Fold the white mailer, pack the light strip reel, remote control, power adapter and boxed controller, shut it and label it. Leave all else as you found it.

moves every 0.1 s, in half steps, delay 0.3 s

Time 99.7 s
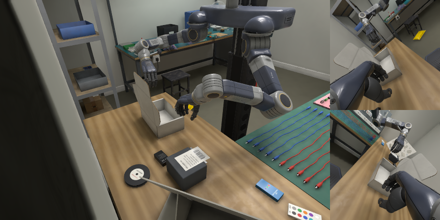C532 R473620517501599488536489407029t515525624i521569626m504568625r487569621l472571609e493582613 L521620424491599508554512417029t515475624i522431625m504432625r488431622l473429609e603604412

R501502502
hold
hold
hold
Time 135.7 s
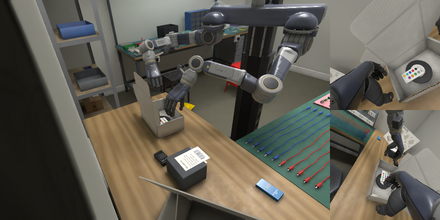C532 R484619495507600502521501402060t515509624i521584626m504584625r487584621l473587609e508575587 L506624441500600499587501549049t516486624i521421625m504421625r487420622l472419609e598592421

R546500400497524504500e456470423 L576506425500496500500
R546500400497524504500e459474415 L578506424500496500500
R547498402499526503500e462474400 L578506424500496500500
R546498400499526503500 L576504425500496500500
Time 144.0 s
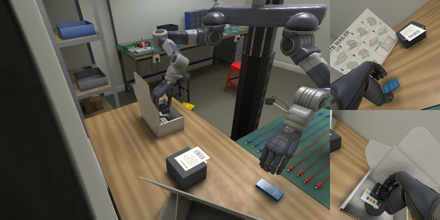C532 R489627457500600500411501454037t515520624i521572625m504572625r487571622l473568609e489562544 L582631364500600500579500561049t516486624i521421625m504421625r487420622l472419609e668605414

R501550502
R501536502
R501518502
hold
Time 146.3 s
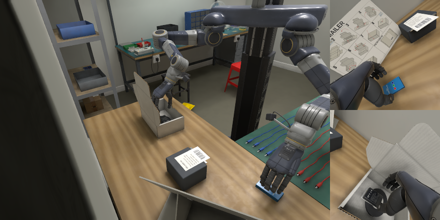C532 R489627459500600500413500451050t515514624i521579626m504579625r487579622l473579610e490562547 L581641355500600500579500561058t515490624i521416625m504417625r487417622l472414609e665606414

R486498565498464496500e541488594
R488496565499464498500
R489496566499464498500
R486496565499464498500
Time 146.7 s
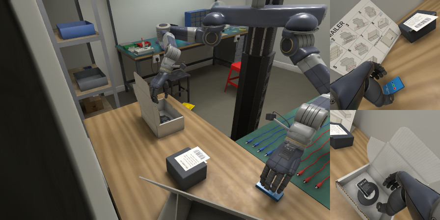C532 R486622472502600499428501430051t515514624i521579626m504580625r487580622l473581610e496557569 L581641355500600500579500561058t515490624i521416625m504417625r487417622l472414609e665606414

R486496565499464498500
R488496565498464496500
R488496565498462496500
R488496565499462498500
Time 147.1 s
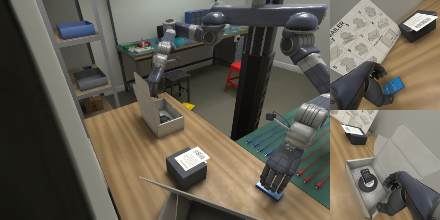C532 R483621486503600499450501414051t515514624i521579626m504580625r487580622l473581610e506555587 L581641355500600500579500561058t515490624i521416625m504417625r487417622l472414609e665606414

R488496565499462498500
R489496566499462498500
R491496565501464497500e514516511
R490496564501464497500
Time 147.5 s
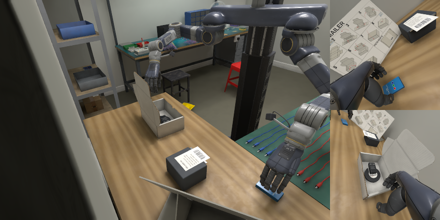C532 R480620501506600499475500403051t515514624i521579626m504580625r487580622l473581610e516563597 L581641355500600500579500561058t515490624i521416625m504417625r487417622l472414609e665606414

R488494560499466498500
R494496537500478500500
R499500512
hold
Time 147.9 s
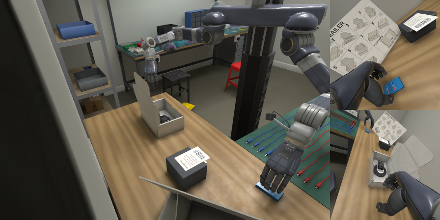C532 R478619515508600500503499400051t515514624i521579626m504580625r487580622l473581610e520568600 L581641355500600500579500561058t515490624i521416625m504417625r487417622l472414609e665606414

hold
hold
R501498502
L503498501
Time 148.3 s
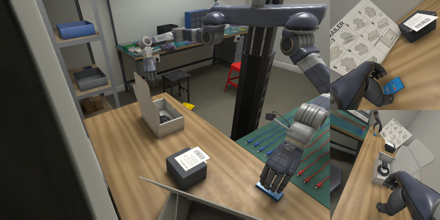C532 R477619520508600500513499401051t515514624i521579626m504580625r487580622l473581610e520569600 L581641355500600500579500561058t515490624i521416625m504417625r487417622l472414609e665606414

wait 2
L503524501
L504550500
L504558498
L502550499e498512510
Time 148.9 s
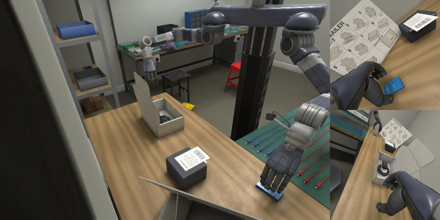C532 R476619520508600500513499401051t515514624i521579626m504580625r487580622l473581610e520569600 L581641355500600500579500561058t515490624i521416625m504417625r487417622l472414609e665606414

L501528502
hold
hold
Lt500494500i500505500m500504500r500504500l500503500
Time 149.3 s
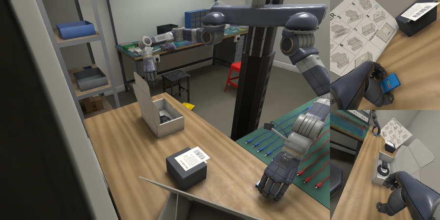C532 R476619520508600501513500401051t515514624i521579626m504580625r487580622l473581610e520569600 L581652355500600500579500561058t515490624i521416625m504417625r487417622l472414609e664610417

Lt500487500i500512500m500512500r500512500l500511500
Lt500487500i500512500m500512500r500512500l500511500
Lt500489500i500512500m500512500r500513500l500510500
Lt500502500i500509500m500505500r500511500l500511500
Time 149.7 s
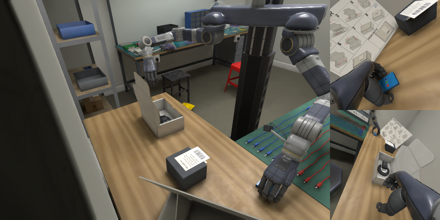C532 R476619520508600500513499401051t515514624i521579626m504580625r487580622l473581610e520569600 L581653355500600500579500561052t515487624i521419625m504419625r487419622l472417610e664610417

Lt500495499i500501499m500500499r500502499l500504500
Lt500486497i499502499m500499499r500499499
Lt501478496i499503499m500501499r500497500
Lt500483497i500506499r500502499
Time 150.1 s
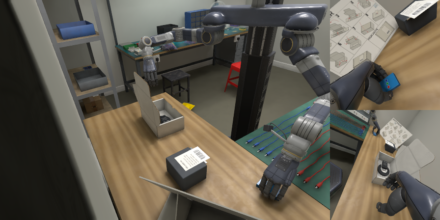C532 R476619520508600500513499401051t515514624i521579626m504580625r487580622l473581610e520569600 L581653355500600500579500561037t515483625i521431626m504430626r487432623l472432610e664610417

Lt500484497i500511498m501507499r501503499l500502500
L503494501m501508498
L501466502
L497436504t500483496m500506498
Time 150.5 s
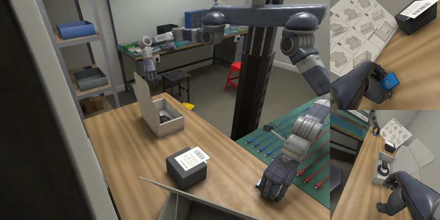C532 R476619520508600500513499401051t515514624i521579626m504580625r487580622l473581610e520569600 L581653355500600500579500561035t516478624i521427626m504428625r487429622l472430610e664610417

L485430519498502501500
L468438539
L450460559500504500500e481490485
L436482573e471496488
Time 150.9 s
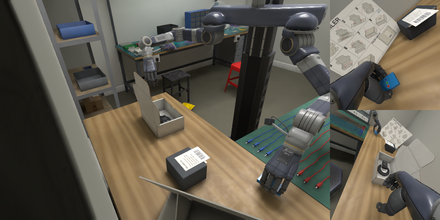C532 R476619520508600501513500401051t515514624i521579626m504580625r487580622l473581610e520569600 L581644356500600500579500561035t516479624i521429626m504429625r488429622l472432610e664608416

L431492580502504499500e462502492
L429494581502506499500e458502492
L431492580e453500492
L431490580500504500500e449500492
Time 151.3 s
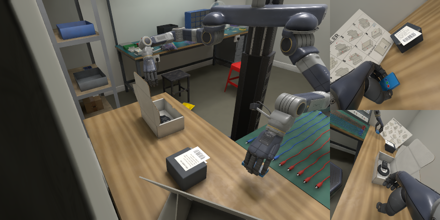C532 R476619520508600501513500401051t515514624i521579626m504580625r487580622l473581610e520569600 L568637369500600500580500559035t516479624i521429626m504429625r488429622l472432610e661606413

L431492580500504500500e444498492
L431492580500504500500e438496493
L430492578500504500500e435494495
L430492578499504503500t499483496i500509498r500501500e432490499
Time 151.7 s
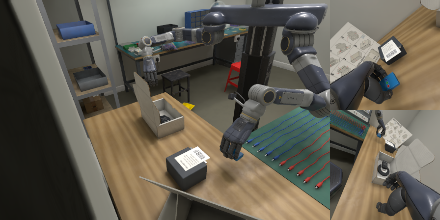C532 R476619520508600501513500401051t515514624i521579626m504580625r487580622l473581610e520569600 L553635387500600500582500557035t516479624i521429626m504429625r488429622l472432610e651606411

L433492579501504502500
L433490579500506500500
L432490578
L431492580501504502500e421482516
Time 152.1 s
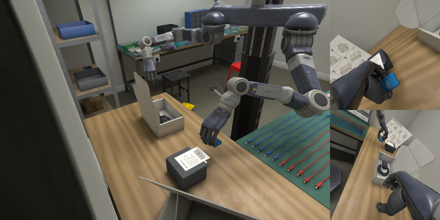C532 R476619520508600501513500401051t515514624i521579626m504580625r487580622l473581610e520569600 L537634405500600500584500554035t515479624i521429626m504429625r488429622l472432610e636605410

L431492580501504502500e421478520
L433490579498504501500e420478528
L433490579498504501500e421476534
L433492579501504502500e424476541
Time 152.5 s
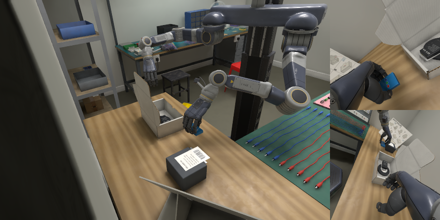C532 R476619520508600500513499401051t515514624i521579626m504580625r487580622l473581610e520569600 L521632422500600500586500551035t515479624i521429626m504429625r488429622l472432610e619602413

L432492578501504502500e425474547
L432492578501506502500e426472553
L433490579e428470561
L437490575499504503500
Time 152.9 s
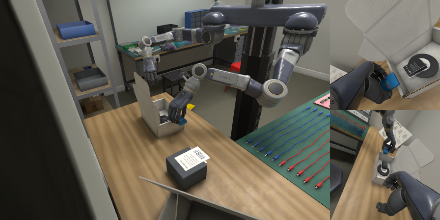C532 R476619520508600501513500401051t515514624i521579626m504580625r487580622l473581610e520569600 L505631440501600500587500549035t515479624i521429626m504429625r488429622l472432610e601596420

L463494546
L491496513
hold
hold
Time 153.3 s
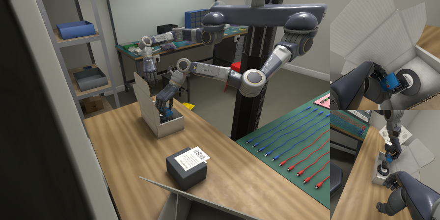C532 R476619520508600500513499401051t515514624i521579626m504580625r487580622l473581610e520569600 L490629457500600500589500545035t515479624i521429626m504429625r488429622l472432610e586590433

hold
hold
L500486500
L499482498502500499500
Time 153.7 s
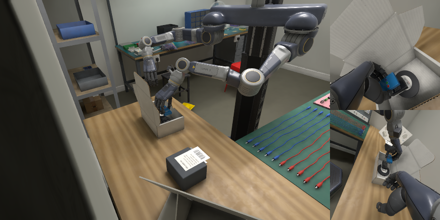C532 R476619520508600501513500401051t515514624i521579626m504580625r487580622l473581610e520569600 L490629457500600500589501546035t515479624i521429626m504429625r488429622l472432610e585589435

L499510498
L502542499
L504554500
L503550501
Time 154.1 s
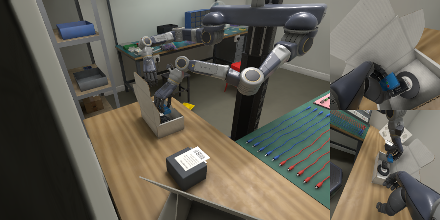C532 R476619520508600500513499401051t515514624i521579626m504580625r487580622l473581610e520569600 L489627457500600500589500546035t515479624i521429626m504429625r488429622l472432610e584588435

L503542501
L503530501
L504516500
hold
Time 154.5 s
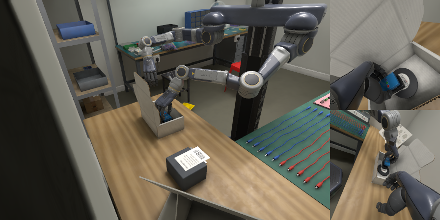C532 R476619520508600500513499401051t515514624i521579626m504580625r487580622l473581610e520569600 L489639456500600500589500546035t515479624i521429625m504429625r488429622l472432610e586593437

hold
L503498501
Lt500487497i500507498m500504499
Lt500496500i500502500m500501500r500501500
Lt500501500i500499500m500499500r500499500l500499500
Lt500502500i500498500m500498500r500498500l500497500
Lt500503500i500497500m500497500r500496500l500496500
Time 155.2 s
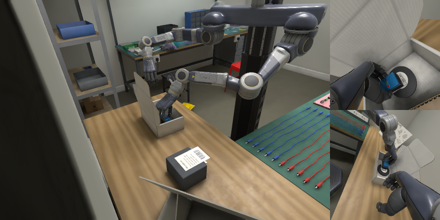C532 R476619520508600500513499401051t515514624i521579626m504580625r487580622l473581610e520569600 L489642457500600500589500546037t515480625i521428626m504428625r487428622l472432610e586595437

Lt500504500i500496500m500496500r500495500l500495500
Lt500504500i500495500m500496500r500494500l500489500
Lt500502500m500497500
Lr500498500
hold
L503496501
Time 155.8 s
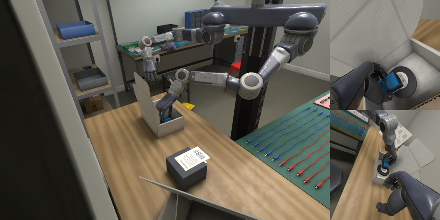C532 R476619520508600500513499401051t515514624i521579626m504580625r487580622l473581610e520569600 L489642457500600500589500546046t515484625i521423626m504424625r487423622l472425610e586595437

L503478501e493484495
L502454499
L505428497
L515412495
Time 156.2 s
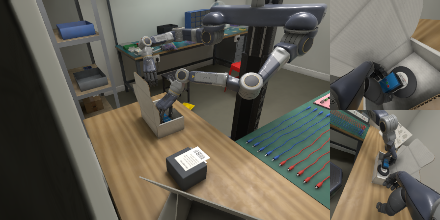C532 R476619520508600500513499401051t515514624i521579626m504580625r487580622l473581610e520569600 L489641457500600500589500546048t515485625i521421625m504422625r487421622l472419610e586595437

L547430483499506498500
L577458470499512498500e550508439
L595480463500514500500e569524433
L601492460502516499500e579532439
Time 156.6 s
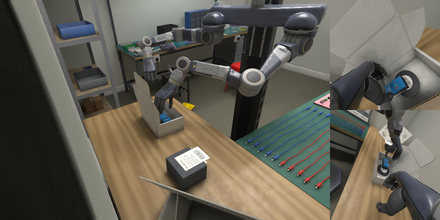C532 R476619520508600500513499401051t515514624i521579626m504580625r487580622l473581610e520569600 L491626456500600500589500545048t515485625i521421625m504422625r487421622l472419610e585589434

L602498462501516497500e584532448
L600498462499516498500e587530455
L600498462500516500500e591528463
L595498465501514497500
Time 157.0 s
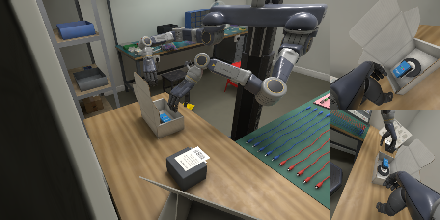C532 R476619520508600500513499401051t515514624i521579626m504580625r487580622l473581610e520569600 L512622447500600500594500535048t515485625i521421625m504422625r487421622l472419610e600594420

L559500479501508497500
L521502494
hold
hold
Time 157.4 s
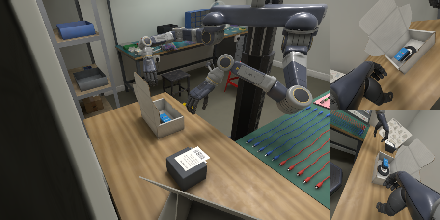C532 R476619520508600500513499401051t515514624i521579626m504580625r487580622l473581610e520569600 L532621439500600500597500525048t515485625i521421625m504422625r487421622l472419610e619600412

hold
hold
R504498500500500500500 L505498497
hold
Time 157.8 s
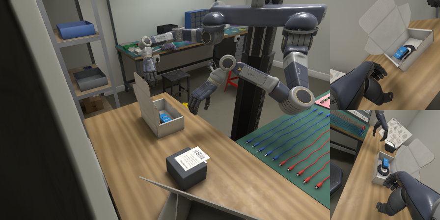C532 R476619520508600500513499401051t515514624i521579626m504580625r487580622l473581610e520569600 L532621439501600500597499525048t515485625i521421625m504422625r487421622l472419610e622601411

hold
hold
B500499496
B501495483
B502490466
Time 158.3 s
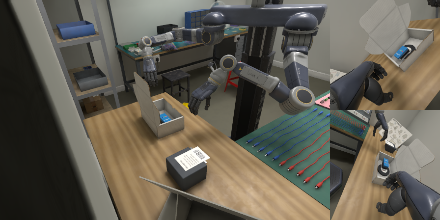C532 R476619520508600500513499401051t515514624i521579626m504580625r487580622l473581610e520569600 L533621439501600500597499525048t515485625i521421625m504422625r487421622l472419610e622601411

L499500503 B503485451
B503482441
B503481438
B503482442
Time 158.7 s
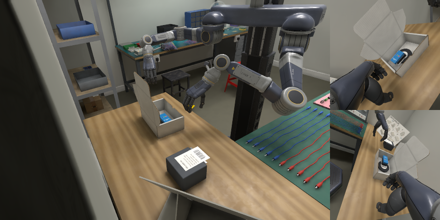C532 R475619531508600500505500400051t515514624i521579626m504580625r487580622l473581610e522569606 L525621446500600500598500518048t515485625i521421625m504422625r487421622l472419610e614601412

B503485451
B502490465
B501496483
hold
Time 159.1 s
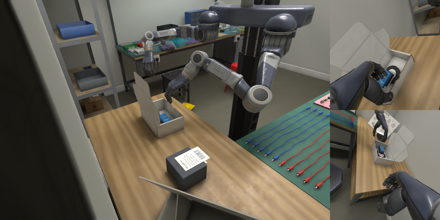C532 R471619562508600498487499401051t515514624i521579626m504580625r487580622l473581610e532569626 L505621470501600500600499499048t515485625i521421625m504422625r487421622l472419610e588601419

hold
hold
hold
R486492469496512493500t500503500i500498500m500498500r500498500 L503476467510494502500t500497500i500502500m500502500r500502499
